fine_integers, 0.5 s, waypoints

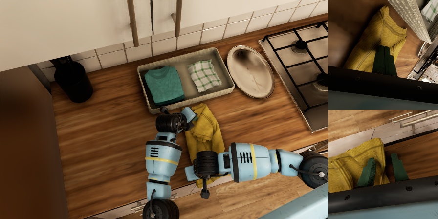R 494 126 928, 0 5 -100, 4 100 5, 32. L 732 52 930, 24 -65 -72, 25 -67 69, 0. Base. Camera 358 306 1944, 40 -13 -91, -29 -96 1
49424,12578,92770,-674,-31395,-717,3200,73167,5180,92950,23437,4222,1603,0,0,0,0

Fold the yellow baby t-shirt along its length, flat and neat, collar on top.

49443,12583,92788,-679,-31392,-764,2500,73235,5165,92775,23575,4272,1647,478,-32,-4,0
